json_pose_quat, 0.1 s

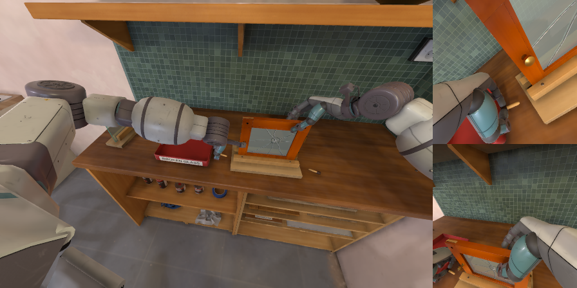R 693 -61 240, -14 56 -82, 97 25 1, 41, tips 21 27 153, 30 88 154, 6 89 154. L 598 219 48, -6 12 -99, -96 -26 3, 0, tips 24 -44 133, 27 -72 135, 8 -56 78. Base. Head 22 43. Camera 114 31 605, 68 27 -69, 37 -93 0
{"right": {"position": [0.693, -0.061, 0.240], "rotation": [0.236, -0.585, -0.753, -0.187], "gripper": 0.041, "thumb": [0.021, 0.027, 0.153], "index": [0.030, 0.088, 0.154], "middle": [0.006, 0.089, 0.154]}, "left": {"position": [0.598, 0.219, 0.048], "rotation": [0.028, -0.792, 0.607, 0.060], "gripper": 0.000, "thumb": [0.024, -0.044, 0.133], "index": [0.027, -0.072, 0.135], "middle": [0.008, -0.056, 0.078]}, "base": [0.000, 0.000, 0.000], "head": [0.381, 0.756]}

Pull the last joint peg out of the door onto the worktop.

{"right": {"position": [0.693, -0.061, 0.241], "gripper": 0.040, "index": [0.030, 0.089, 0.154]}, "left": {"position": [0.600, 0.221, 0.034], "rotation": [0.046, -0.779, 0.622, 0.061], "gripper": 0.001, "thumb": [0.025, -0.049, 0.130], "index": [0.028, -0.065, 0.131]}}
